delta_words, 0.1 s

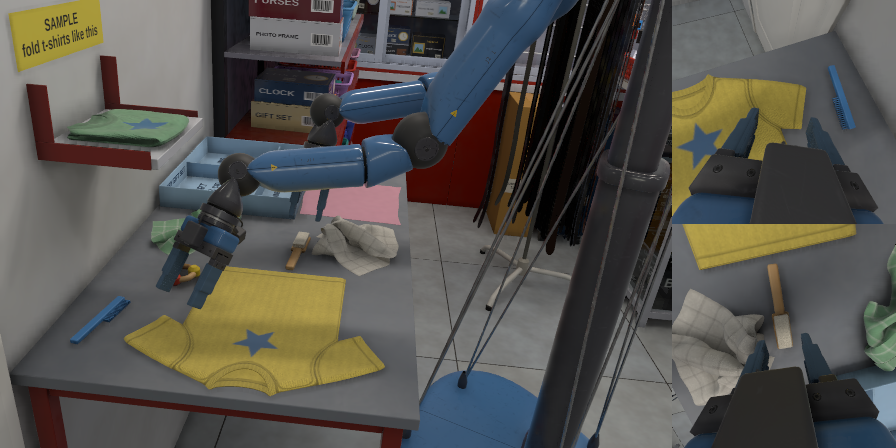R -29 546 1185, -15 96 -24, -98 -12 13, 48. L -225 553 851, -37 78 -51, -80 1 60, 69. Base. Camera 1443, 3 43 90, 100 -7 0

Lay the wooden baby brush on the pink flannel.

R left 1 near 5 ccw 3 tipleft 1 L left 6 down 1 away 2 ccw 1 tipleft 1 open 1
